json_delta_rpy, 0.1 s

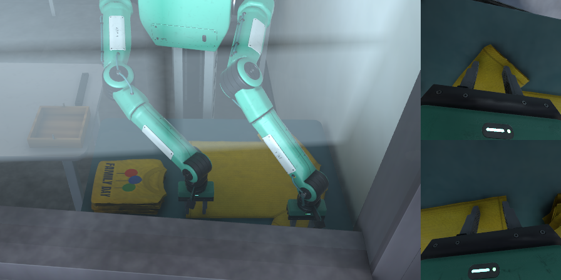R 636 131 24, -1 0 -100, 17 -99 0, 44. L 653 475 27, 0 1 -100, 16 -99 -1, 46. Base. Camera 1554 274 1230, -72 -8 -69, -14 99 3

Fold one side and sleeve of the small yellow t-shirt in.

{"right": {"position": {"x": -0.3, "y": 0.2, "z": -0.7}}, "left": {"position": {"x": -0.1, "y": -0.1, "z": -0.4}}}
